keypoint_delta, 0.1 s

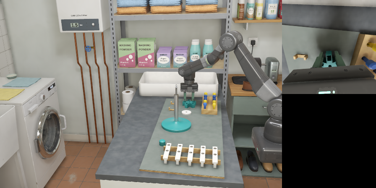R 285 788 1908, 0 100 0, 100 0 -4, 37. Base. Camera 819, -1 36 93, 100 4 0

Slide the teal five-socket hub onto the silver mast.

R500500500536500498462500501 B500500500
